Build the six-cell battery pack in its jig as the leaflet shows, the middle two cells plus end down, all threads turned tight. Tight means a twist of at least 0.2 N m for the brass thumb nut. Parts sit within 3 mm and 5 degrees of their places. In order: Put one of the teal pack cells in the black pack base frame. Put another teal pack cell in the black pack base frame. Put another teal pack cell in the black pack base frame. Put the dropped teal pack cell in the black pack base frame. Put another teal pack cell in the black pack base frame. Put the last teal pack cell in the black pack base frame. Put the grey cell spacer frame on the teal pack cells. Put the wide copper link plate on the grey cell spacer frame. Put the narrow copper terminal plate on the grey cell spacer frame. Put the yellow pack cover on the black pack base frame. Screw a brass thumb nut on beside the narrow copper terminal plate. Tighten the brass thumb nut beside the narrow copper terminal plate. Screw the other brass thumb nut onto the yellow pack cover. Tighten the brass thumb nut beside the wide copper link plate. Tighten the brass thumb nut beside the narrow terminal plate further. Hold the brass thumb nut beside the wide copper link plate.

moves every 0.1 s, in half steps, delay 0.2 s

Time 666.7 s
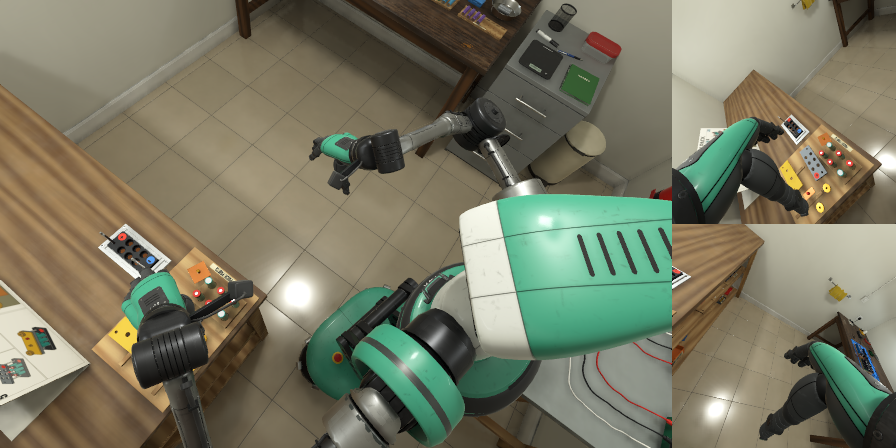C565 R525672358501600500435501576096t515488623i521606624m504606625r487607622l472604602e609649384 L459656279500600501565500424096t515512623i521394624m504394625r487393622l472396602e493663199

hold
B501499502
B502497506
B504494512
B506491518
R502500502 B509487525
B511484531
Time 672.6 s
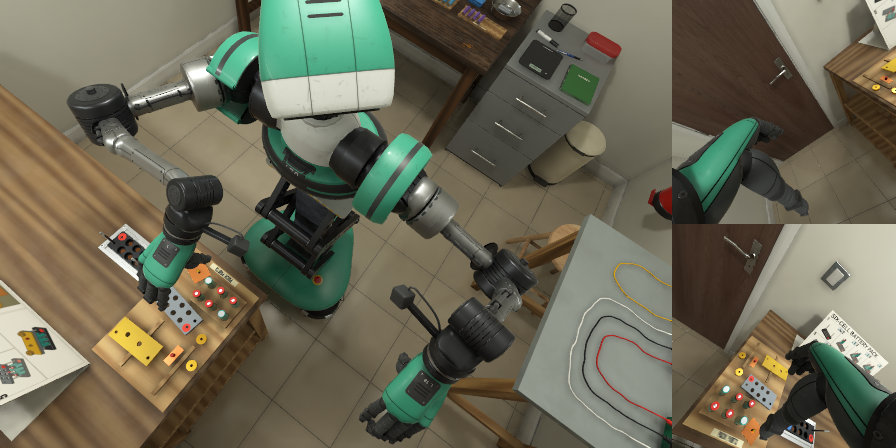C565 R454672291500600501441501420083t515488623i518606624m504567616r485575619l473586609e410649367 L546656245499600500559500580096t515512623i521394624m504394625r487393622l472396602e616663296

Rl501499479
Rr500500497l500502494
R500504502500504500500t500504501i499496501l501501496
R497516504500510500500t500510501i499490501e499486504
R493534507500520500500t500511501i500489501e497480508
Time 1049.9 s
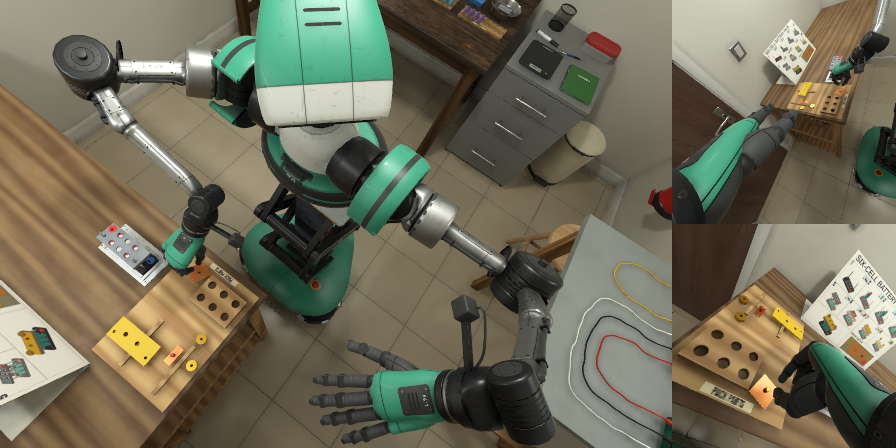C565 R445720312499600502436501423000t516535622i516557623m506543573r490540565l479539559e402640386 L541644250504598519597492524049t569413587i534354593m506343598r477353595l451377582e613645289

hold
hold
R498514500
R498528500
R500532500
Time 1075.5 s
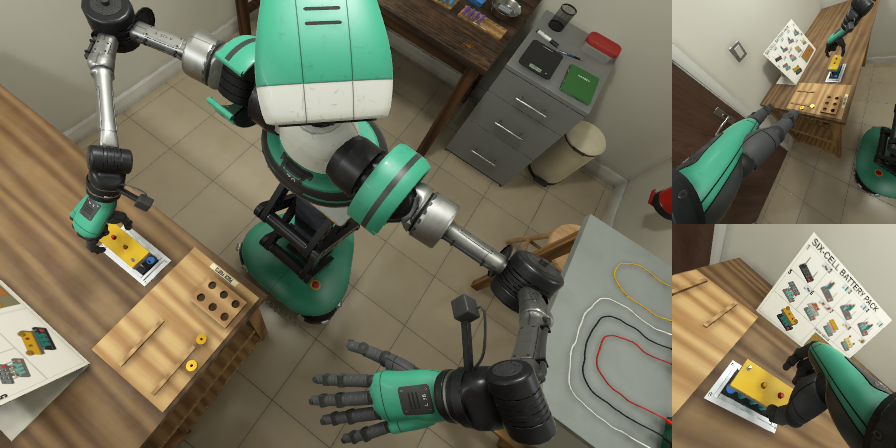C565 R402704324500600502440501420038t515510624i515583625m507543574r490540566l479539559e402644426 L541644251504598519597492524049t569413587i534354593m506343598r477353595l451377582e613644289

hold
Ri500501500
Rt500495501i502507501m499501511
Rt500487501i504513501m498511532
Rt500481499i506519499m499539547
Rt500483498i506513499m501559538
Ri505509498m501545519
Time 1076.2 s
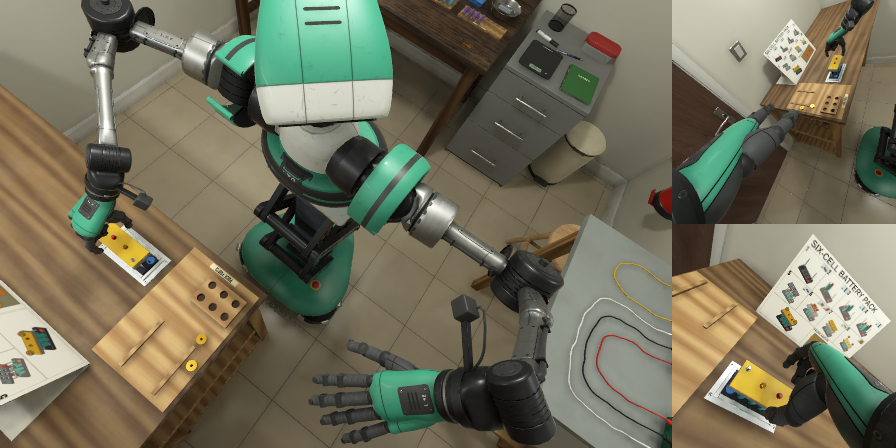C565 R402703324500600502440501420047t515505625i517590626m506544587r490540566l479539559e402644426 L541644251504598519597492524049t569413587i534354593m506343598r477353595l451377582e613644289

Rm501526502
Rm500511499
hold
hold
R508492491498496500500t500510501i500494501m500491500e501488494
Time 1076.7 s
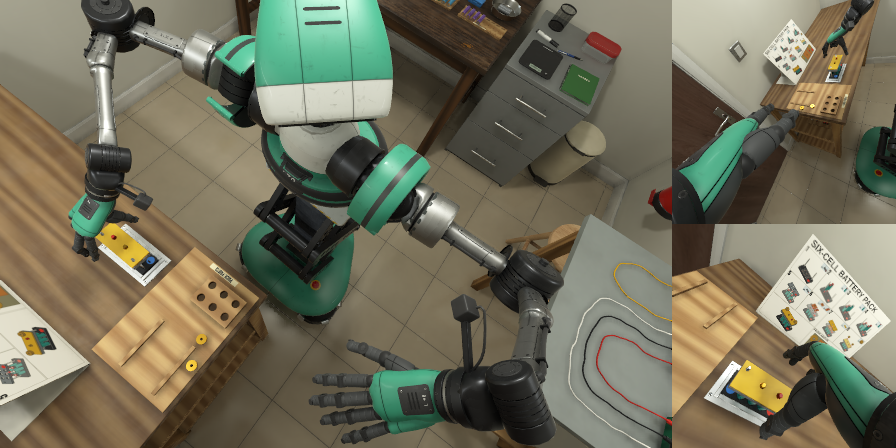C565 R402703324500600502440501420096t515488623i524605624m506602625r490540566l479539559e402644426 L541644251504598519597492524049t569413587i534354593m506343598r477353595l451377582e613644289

R520488479498488500500t500516501i500489501m500487500
R541490456500476500500t500515501i500488501m500487501
R561500437502466500500t500513500i500489500m500488500
R573504425500460500500t500513500i500489500m500488500
R576504419498458498500t500514500i500489500m500488500
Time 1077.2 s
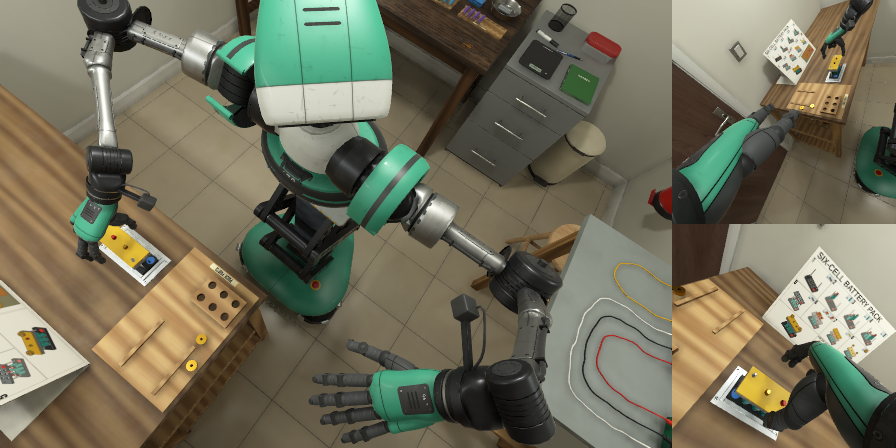C565 R406702319500600502447501415077t515502624i524595626m506594625r490540566l479539559e401641422 L541644251504598519597492524049t569413587i534354593m506343598r477353595l451377582e613645289

R578504417498456498500t500513500i500489500m500488500e500478413
R578504417498454500500t500510500i500489500m500488500
R578504417498454500500t500502500i500489500m500495500
R578504417498456498500t500502500i500494500m500496500
R578504417498458498500
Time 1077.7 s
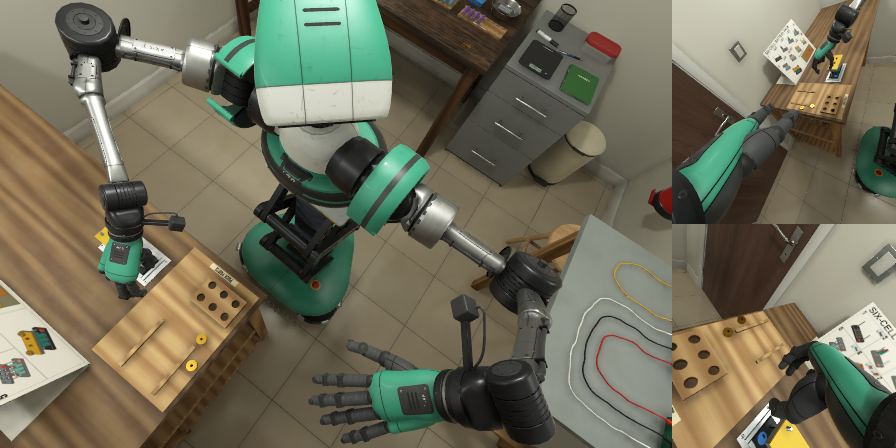C565 R426703299499600502483502402041t515520624i524578626m506575625r490540566l479539559e401636400 L541644251504598519597492524049t569413587i534354593m506343598r477353595l451377582e613645288

R578506417498460500500t501513497i499495498m500493498r500501498l500500499e525506407
R573522423498464500500t500499500i500498500m501500500r499500500l500500501e531516408
R566544430498470500500t501508498i500494499m500496499r500500499l500500499
R547568449498474500500t499495501i501502501m500502501r500500501l500500501
R525584472498476500500t500497501i500502500
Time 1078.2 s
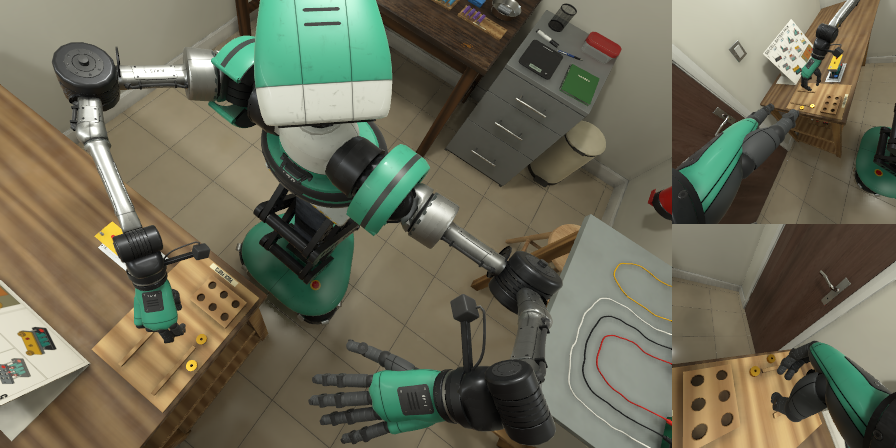C565 R446706278500600502519502402026t516528623i523569625m506569624r490540565l479539559e407637375 L541644251504598519597492524049t569413587i534354593m506343598r477353595l451377582e613645289

R508574489
R500552498
R498526500498500500500
hold
hold
